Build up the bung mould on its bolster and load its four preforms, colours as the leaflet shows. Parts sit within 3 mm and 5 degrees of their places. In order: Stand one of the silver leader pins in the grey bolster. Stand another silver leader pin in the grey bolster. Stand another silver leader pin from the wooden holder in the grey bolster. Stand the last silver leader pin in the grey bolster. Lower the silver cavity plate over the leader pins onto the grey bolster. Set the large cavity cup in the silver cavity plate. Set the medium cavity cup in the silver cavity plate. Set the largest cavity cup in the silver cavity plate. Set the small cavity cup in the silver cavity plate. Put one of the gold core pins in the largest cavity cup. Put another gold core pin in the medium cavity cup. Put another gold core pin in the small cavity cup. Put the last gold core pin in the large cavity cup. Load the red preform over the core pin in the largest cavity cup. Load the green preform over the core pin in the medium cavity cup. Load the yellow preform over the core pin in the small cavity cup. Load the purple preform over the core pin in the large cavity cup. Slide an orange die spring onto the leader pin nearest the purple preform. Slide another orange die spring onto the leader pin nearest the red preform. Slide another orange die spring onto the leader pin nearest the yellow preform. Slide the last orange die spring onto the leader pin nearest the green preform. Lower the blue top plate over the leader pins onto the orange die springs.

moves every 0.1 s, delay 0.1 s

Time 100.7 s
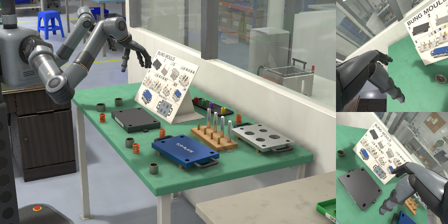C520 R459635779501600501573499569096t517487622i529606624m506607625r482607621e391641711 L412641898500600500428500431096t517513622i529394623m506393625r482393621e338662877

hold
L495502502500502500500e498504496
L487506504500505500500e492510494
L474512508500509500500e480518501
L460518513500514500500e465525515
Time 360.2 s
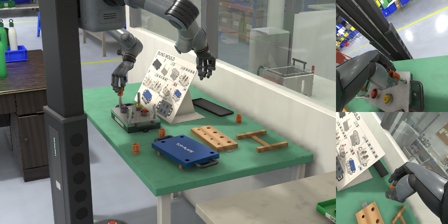C520 R536646783501600501552499585025t517526624i525567624m506567624r487540566e509564679 L438673822500600502552498585020t517473624i525437624m506437626r486457556e391581883

hold
hold
L500503500
L500507500
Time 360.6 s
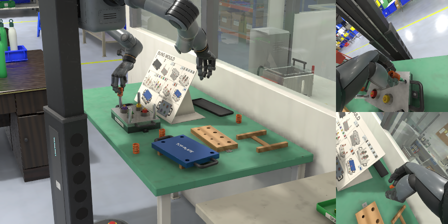C520 R536646783501600501552499585025t517526624i525567624m506567624r487540566e509564679 L438673822500600502552498585020t517473624i525437624m506437626r486457556e391581883

L500512500
L500516500
L499518500t503483495m500511495
L499519501
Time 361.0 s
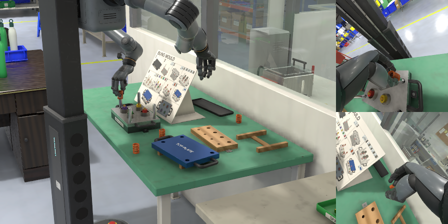C520 R536646783501600501552499585025t517526624i525567624m506567624r487540566e509564679 L438678823500600502553499585020t517473624i525437624m506436626r486457556e391584882

L500518501
L500516500
L500512500
L499508500
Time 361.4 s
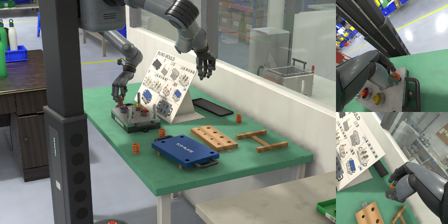C520 R536646783501600501552499585025t517526624i525567624m506567624r487540566e509564679 L438686823500600502552499585019t518473624i525437624m506437625r486457556e393588879

L500505500t500483496
L500503500
hold
hold
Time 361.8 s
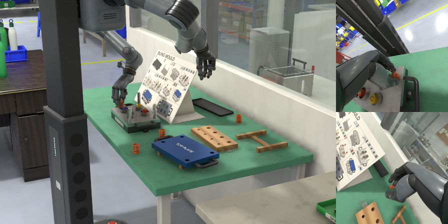C520 R536646783501600501552499585025t517526624i525567624m506567624r487540566e509564679 L438689823500600502552499585020t517473624i525437624m506437625r486457556e393589878

hold
Lt501491498i500503499m500505498
L500498500t501500500i500500501m500501500
Lt500501500i500499500m500499500
Lt500501500i500499500m500499500
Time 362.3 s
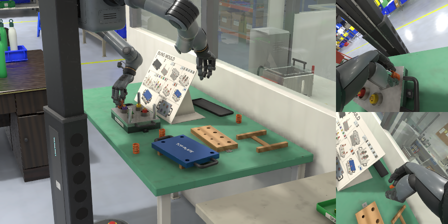C520 R536646783501600501552499585025t517526624i525567624m506567624r487540566e509564679 L438688823500600502552499585021t517474624i525436625m506436625r486457556e393589878

Lt500502499i500498499m500498499
Lt500502500i500497500m500497500
Lt500507499i501491500m500490499r500501504
Lt500507500i501490501m500489500r500501505
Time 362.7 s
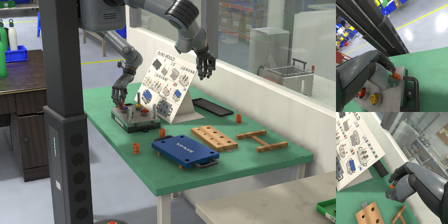C520 R536646783501600501552499585025t517526624i525567624m506567624r487540566e509564679 L438688823500600502552498585026t517477624i525434624m506434625r486457556e393589878

Li501492500m500492500r500501505
Lt500502500m500497500r500501505
Lr500501505
R503503502500501500500t500494500i501506500m500507500 L499496500r500501504
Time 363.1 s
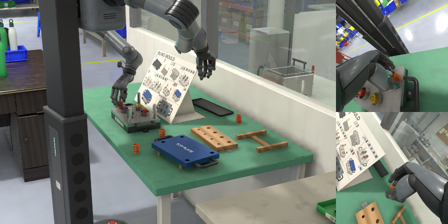C520 R536646783501600501552499585025t517526624i525567624m506567624r487540566e509564679 L438688823500600502552498585042t517483624i526424625m506424625r487459562e393589878

R509509504500503500500t500489500i501511500m500512500 L499489500
R519518508500506500500t500489500i501511500m500511500 L501478501r500500501
R529528513500510500500 L502466502
R536535517500512500500 L506464510500497500500
